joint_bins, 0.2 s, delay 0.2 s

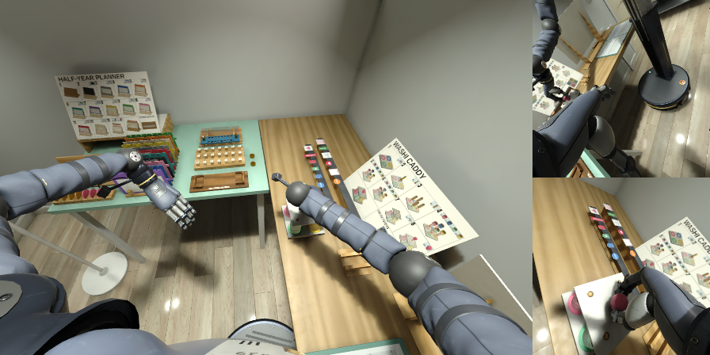R joints 43 8 -69 71 6 -85 93, 578 -43 120, 0 1 -100, 84 -54 -1, 26, tips 13 25 124, 24 65 125, 6 67 125, -10 42 56, -22 42 51. L joints 54 68 -81 76 120 -76 -117, 408 408 170, 0 0 -100, 38 92 0, 96, tips 15 34 108, 21 -127 110, 4 -128 111, -12 -128 107, -30 -123 86. Torso joints 912. Base. Head 12 50. Camera 125 17 799, 63 13 -77, 21 -98 0

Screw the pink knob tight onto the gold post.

148 104 119 75 161 116 179 30 128 128 128 128 128 128 128 128 128 128 128 128 128 128 128 128 129 128 129 128 128 129 255 128 128 128 128 128 128 128 128 128 128 128 128 128 128 128 127 128 128 128 128 128
